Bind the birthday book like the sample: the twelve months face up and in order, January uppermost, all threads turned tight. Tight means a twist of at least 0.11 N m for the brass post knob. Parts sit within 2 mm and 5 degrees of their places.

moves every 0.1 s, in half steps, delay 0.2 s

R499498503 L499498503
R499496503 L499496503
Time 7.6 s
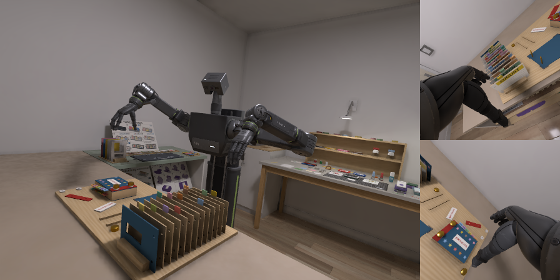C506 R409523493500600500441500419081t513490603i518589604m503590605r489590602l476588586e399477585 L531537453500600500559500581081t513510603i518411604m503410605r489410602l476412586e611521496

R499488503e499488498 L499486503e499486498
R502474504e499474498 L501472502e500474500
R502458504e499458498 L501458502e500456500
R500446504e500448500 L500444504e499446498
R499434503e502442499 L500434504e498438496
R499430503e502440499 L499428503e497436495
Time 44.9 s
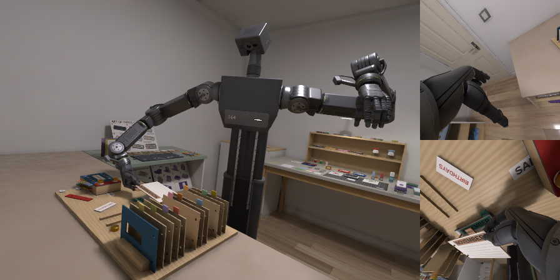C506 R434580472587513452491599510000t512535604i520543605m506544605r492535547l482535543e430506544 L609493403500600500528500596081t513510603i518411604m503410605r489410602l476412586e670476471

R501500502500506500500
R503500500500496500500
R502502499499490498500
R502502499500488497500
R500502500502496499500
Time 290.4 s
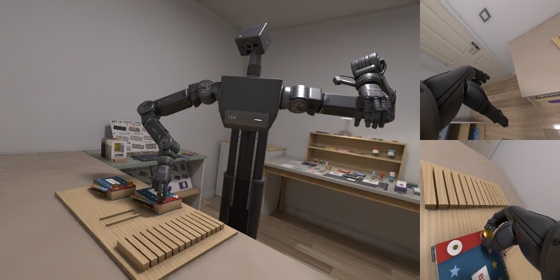C506 R466579448501600501478501403018t512525604i520555605m505557605r491535547l482535543e428510526 L610493403500600500528500596081t513510603i518411604m503410605r489410602l476412586e670476471

R500500503500502503500t499499500i499502500m500502500
R498500501500446503500
R497500502501396502500i500501500
R496498505500372500500
R496498505500368500500m500499500
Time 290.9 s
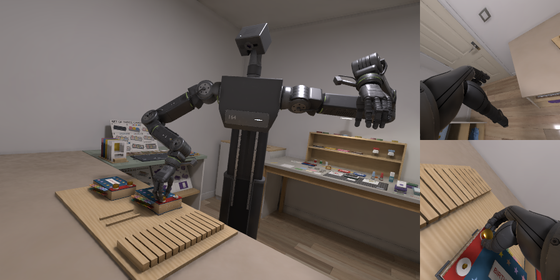C506 R466579448500600500461500408023t511523604i519557605m505559605r491535547l482535543e428510526 L610493403500600500528500596081t513510603i518411604m503410605r489410602l476412586e670476471

R495496504499376498500
R496494501498388497500
R494494499498398497500e481446449
R493494498496406498500m500498500
R495496496497404500500
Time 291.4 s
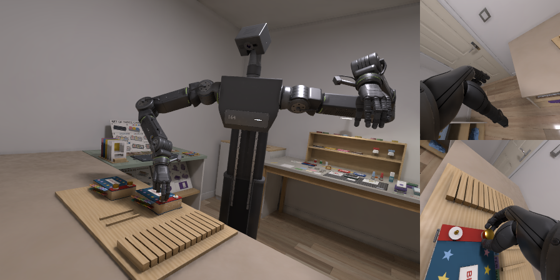C506 R466580449500600502547502412022t511523604i520557605m505559605r491535547l482535543e422496522 L609493403500600500528500596081t513510603i518411604m503410605r489410602l476412586e670476471

R498496497499386498500
R500496497500366497500
R503494498499350496500
R504494499502348496500t502501501m501500500r500499508l501498508e531530400
R504494499500362497500t502503499i500497499m501498499l501498507
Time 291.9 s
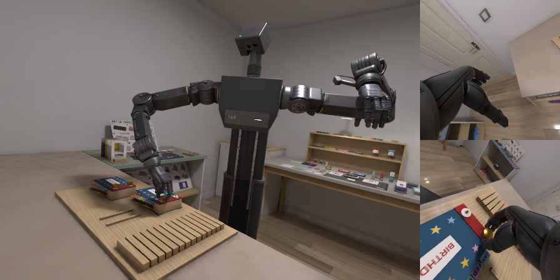C506 R465580448498600501596502471022t511523604i520558605m505558605r491535547l482535543e423497510 L610493403500600500528500596081t513510603i518411604m503410605r489410602l476412586e670476471

R502496499502386499500t502509498i500495499m500495499r500500504l500499504e531508410
R502496499503426500500t501514496i499493499m500493498r500500498l500500498
Ri499494499
Rt499514496i499493498m500494498r500500498
Rr500500498l501501498
